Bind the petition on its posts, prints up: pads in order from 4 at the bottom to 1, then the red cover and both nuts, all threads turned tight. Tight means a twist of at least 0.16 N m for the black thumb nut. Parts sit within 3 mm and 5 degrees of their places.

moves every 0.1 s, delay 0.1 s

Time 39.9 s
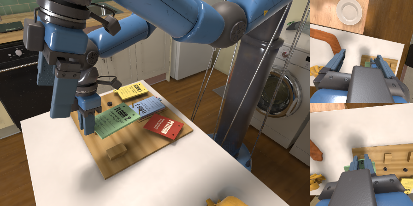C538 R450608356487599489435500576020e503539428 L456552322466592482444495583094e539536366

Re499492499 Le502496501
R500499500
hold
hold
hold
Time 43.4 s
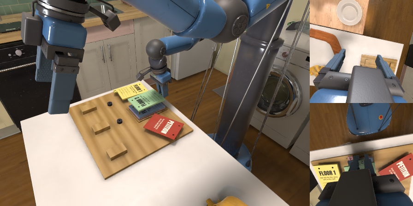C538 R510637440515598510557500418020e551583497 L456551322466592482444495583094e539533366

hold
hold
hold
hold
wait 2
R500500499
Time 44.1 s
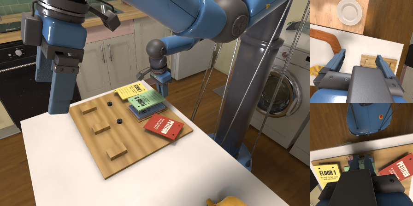C538 R510637440514598510556500417020e551583497 L456551322466592482444495583094e539533366

hold
hold
R501500500
R501502500
R500504500
R500504500
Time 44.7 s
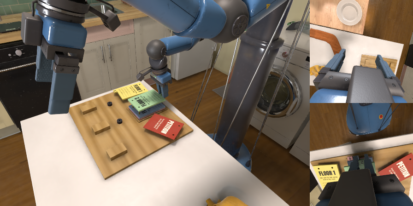C538 R510637440514598510556500417020e551583497 L456551322466592482444495583094e539533366

R500504500
R500504500
R500504500
R500503500
R500503500
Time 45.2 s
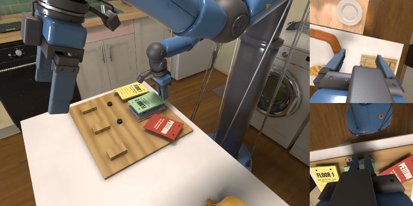C538 R510640440514598510556500417020e551583497 L456551322466592482444495583094e539533366

R500503500
hold
hold
hold
R501500501
hold
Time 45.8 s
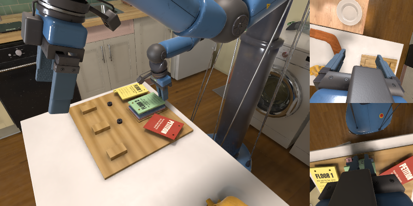C538 R510641440514599509556500417020e552583497 L456551322466592482444495583094e539533366

hold
R500501501
hold
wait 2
R501502501
R501503501
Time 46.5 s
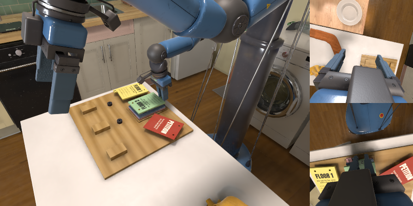C538 R510641440514599509557500418020e552583497 L456551322466592482444495583094e539533366

hold
hold
hold
R500503500
R500507500
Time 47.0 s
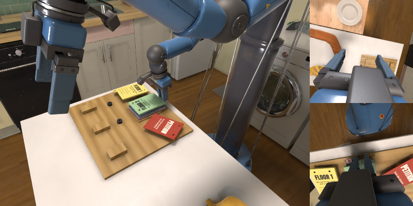C538 R510642440515598510556500417020e552583497 L456551322466592482444495583094e539533366

R500505500
hold
hold
R500500500500500500517
hold
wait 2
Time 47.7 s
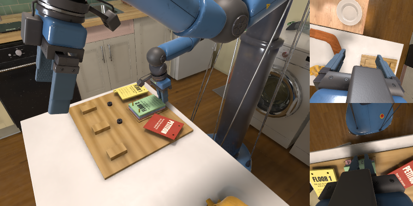C538 R510644440515598510556500417020e552583497 L456551322466592482444495583094e539533366

hold
hold
hold
hold
R499487500500504500500
R495476501500512501500
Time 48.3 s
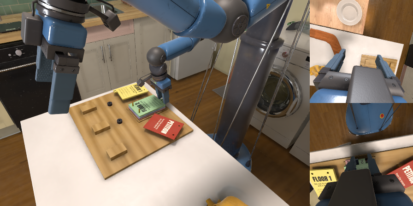C538 R510644440514598510556500417037e552583497 L456551322466592482444495583094e539533366

R481478504499528502500
R468486508499542502500
R463494510500549502500
R464499509500551503500
R467501509501552503500
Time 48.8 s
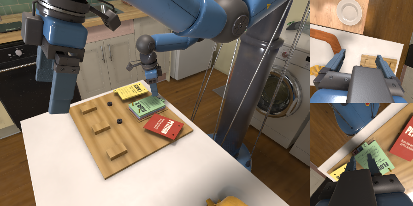C538 R498635443514599500500500400037e550583495 L456551322466592482444495583094e539533366

R468500509502552503500
R469500508502551503500
R470500509503551502500
R470500509503552502500
R470500509503552502500
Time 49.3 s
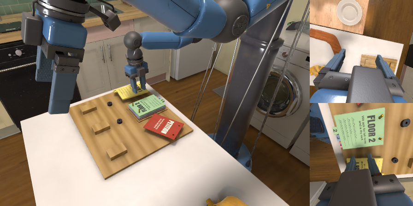C538 R480636448505600493416501446037e546583492 L456551322466592482444495583094e539533366

R470500510503552501500
R469500510503552500500
R467500511503551499500
R466500511502550499500
R466501512502546499500
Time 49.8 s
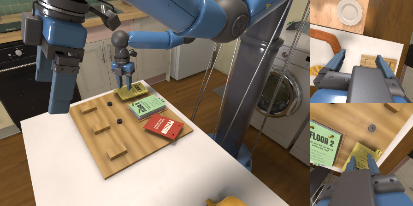C538 R462636453499600497409500542037e536582488 L456551322466592482444495583094e539533366

R469504511502538499500
R479508507501525499500
R491511503500513500500
R498508501500506500500
R500503500
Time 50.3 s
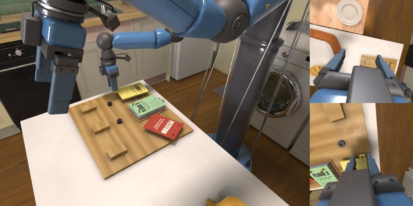C538 R448640457500600500450500586037e524579485 L456551322466592482444495583094e539533366

hold
R500500500
hold
hold
hold
hold
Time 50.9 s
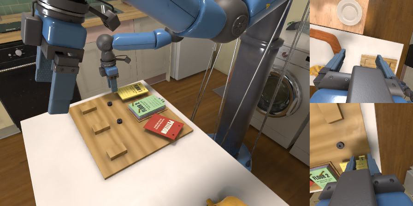C538 R448641458500600500451500587037e524579484 L456551322466592482444495583094e539533366

R501503500
R501508500
R500509500
R500509501
R500507501
R500505500
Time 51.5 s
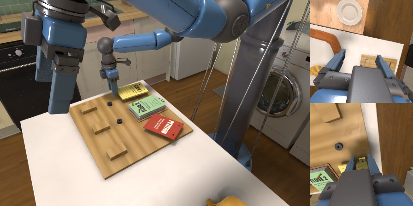C538 R448644458500600500451500587037e523579484 L456551322466592482444495583094e539533366

hold
hold
hold
R500500500500501501463
hold
R500499500500500500500
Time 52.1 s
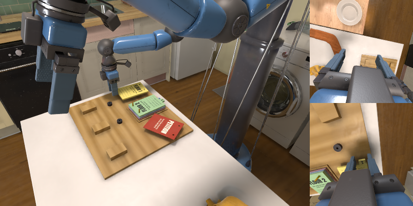C538 R448646458500600500451500587037e524579484 L456551322466592482444495583094e539533366

hold
hold
hold
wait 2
R501487500
R503475499500497500500
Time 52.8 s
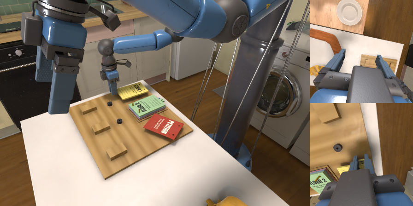C538 R448646458500600500451500587020e524579484 L456551322466592482444495583094e539533366

R514474495500484500500
R526479491501470499500
R530488490501463499500
R530496490500462499500
R528500490500462499500
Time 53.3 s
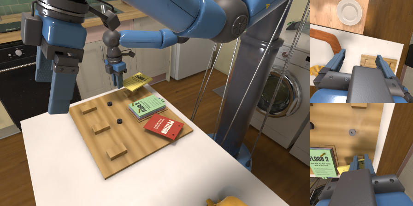C538 R457635454499600500421499562020e531581486 L456551322466592482444495583094e539533366

R525500491500462500500
R524500491500462500500
R523500491500462499500
R523500492500462499500
R523499492500462500500
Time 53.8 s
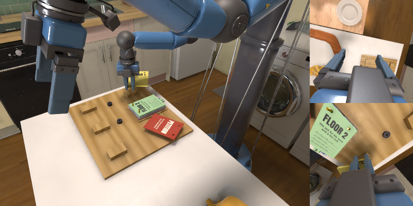C538 R473635449500600500401500485020e543583490 L456551322466592482444495583094e539533366

R522499492500462500500
R522500493500462499500
R522500492500462499500
R522500492500462500500
R522499492500462500500
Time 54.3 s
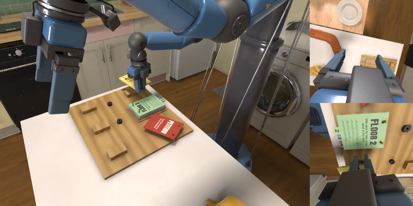C538 R485635444500600500437500422020e549583494 L456551322466592482444495583094e539533366

R523499492501462500500
R524499491501462500500
R526500491500462500500
R527500491500462500500
R528500490500463500500
